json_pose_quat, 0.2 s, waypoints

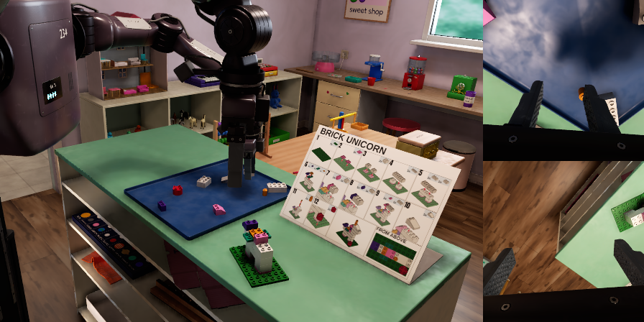R 488 -152 378, 0 0 -100, 0 100 0, 110. L 511 448 96, 6 -2 -100, 19 98 0, 44. Base. Camera 509 -782 644, -2 92 -38, 100 4 5
{"right": {"position": [0.488, -0.152, 0.378], "rotation": [0.001, 0.000, -1.000, 0.001], "gripper": 0.110}, "left": {"position": [0.511, 0.448, 0.096], "rotation": [0.032, 0.097, 0.995, -0.006], "gripper": 0.044}, "base": [0.000, 0.000, 0.000]}

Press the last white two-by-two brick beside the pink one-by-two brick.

{"left": {"position": [0.501, 0.545, 0.083], "rotation": [0.075, -0.028, 0.997, 0.003]}}
